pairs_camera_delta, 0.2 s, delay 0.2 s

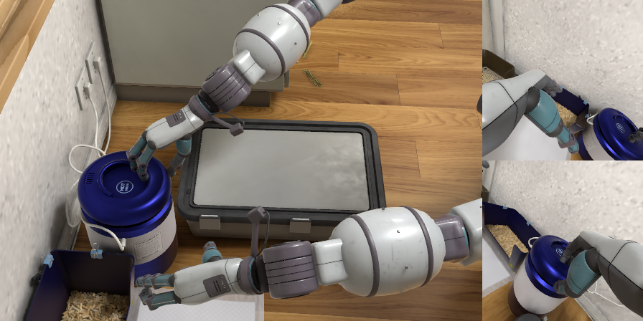R -191 24 1539, -29 74 60, -89 3 -46, 46, tips 20 24 153, 30 89 155, 6 92 155. L -116 197 1249, -42 -5 91, 82 -44 35, 119, tips 21 14 152, 30 -130 154, 6 -130 154. Camera 1396, -1 -69 -72

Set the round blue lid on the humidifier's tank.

R: position x=-1 y=+3 z=+3 rotation rx=+0.2 ry=+0.3 rz=-0.3 grip=-15 thumb thumb_x=+4 thumb_y=+44 thumb_z=-15 index index_x=-1 index_y=-29 index_z=-9 middle middle_x=+0 middle_y=-16 middle_z=-4 | L: position x=+0 y=+0 z=+0 thumb thumb_x=+0 thumb_y=+0 thumb_z=+0 index index_x=+0 index_y=+0 index_z=+0 middle middle_x=+0 middle_y=+0 middle_z=+0
